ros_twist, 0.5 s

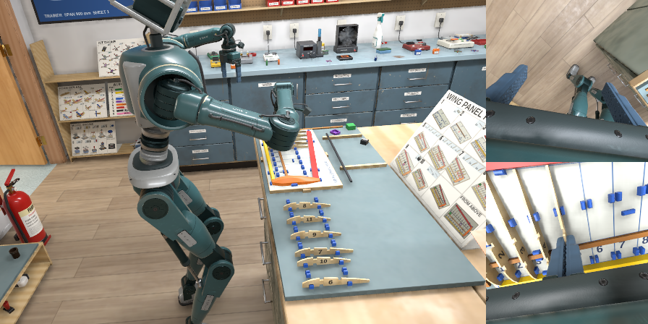R 430 -45 54, 1 -1 -100, -18 -98 1, 2. L 333 445 193, 0 1 -100, 40 -92 -1, 110. Base. Camera 60 -1142 637, 16 86 -49, 97 -22 -6

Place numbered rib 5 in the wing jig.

right_twist: {linear: {x: 0.000, y: 0.000, z: -0.007}, angular: {x: 0.00, y: 0.00, z: 0.00}}
right_gripper: {position: 0.014}
left_twist: {linear: {x: 0.000, y: 0.000, z: 0.000}, angular: {x: 0.00, y: 0.00, z: 0.00}}
left_gripper: {position: 0.110}
cmd_vel: {linear: {x: 0.000, y: 0.000}, angular: {z: 0.000}}
